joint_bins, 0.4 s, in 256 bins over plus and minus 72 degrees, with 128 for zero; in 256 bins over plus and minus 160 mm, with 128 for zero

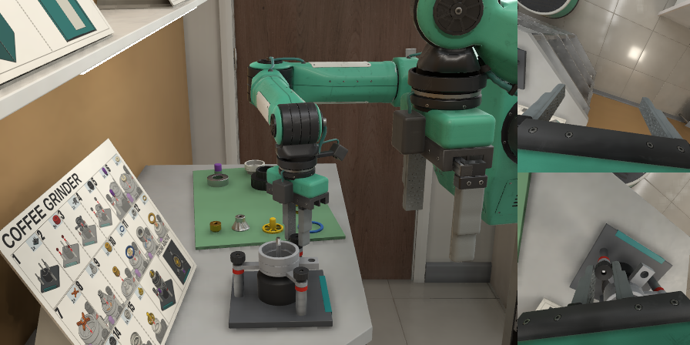R joints 92 4 -89 96 -88 91 -122, 484 112 978, 0 0 -100, -55 84 0, 25. L joints 166 80 -137 99 -74 116 -162, 430 559 1201, 0 0 -100, 0 100 0, 110. Torso joints 606. Camera 674 1087 1457, -12 -93 -34, -99 13 -3

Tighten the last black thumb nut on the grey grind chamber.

128 128 126 128 128 126 219 0 128 129 128 129 127 127 128 255 134
